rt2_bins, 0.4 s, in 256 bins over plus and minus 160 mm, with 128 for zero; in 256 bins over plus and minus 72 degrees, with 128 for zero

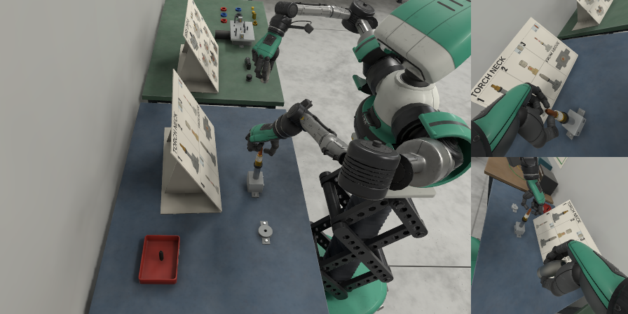R 375 -293 265, 1 1 -100, 58 81 1, 21, tips 15 29 124, 24 65 125, 5 64 125, -10 43 56, -22 42 51. L 402 -2 165, -1 -1 -100, -87 50 0, 8, tips 18 -31 107, 18 -64 108, 6 -44 74, -10 -40 66, -21 -39 60. Base. Camera 570 862 973, -8 -72 -69, -100 3 8

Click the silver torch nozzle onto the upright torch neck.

0 128 128 128 128 128 128 240 128 128 128 128 128 128 128 128 128 128 128 128 128 128 128 127 128 128 128 129 215 233 128 128 128 128 128 128 128 128 128 128 128 128 128 128 128 128 128 128
